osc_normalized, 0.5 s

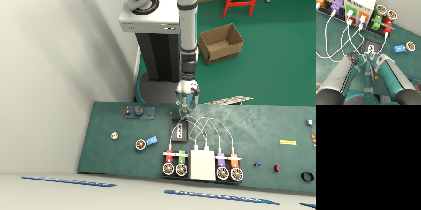R 493 250 930, 74 5 -67, -30 -87 -39, 3, tips 0 -10 146, 8 -2 147, 5 7 147, -5 8 147, -10 -3 146. Base. Camera 775 255 1681, -36 -18 -92, -16 98 -13

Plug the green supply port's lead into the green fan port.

[0.300, -0.094, -0.049, 0.553, -0.132, -0.452, 1.00, 0.000, 0.000, 0.000, 0.000, 0.000, 0.000, 0.000, 0.000, 0.000, 0.000, 0.000, 0.000, 0.000, 0.000, 0.000, 0.000, 0.000, 0.000]
